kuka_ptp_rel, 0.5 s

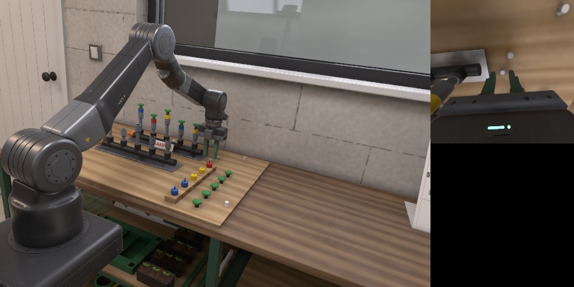R joints 4 61 54 0 65 -4, 711 -114 45, 0 0 -100, -1 -100 0, 29. Torso joints 478. Base. Camera -348 -562 508, 87 36 -34, 41 -91 10

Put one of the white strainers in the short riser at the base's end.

PTP_REL {A1 0.07, A2 0.77, A3 0.39, A4 0.00, A5 -1.17, A6 -0.07}
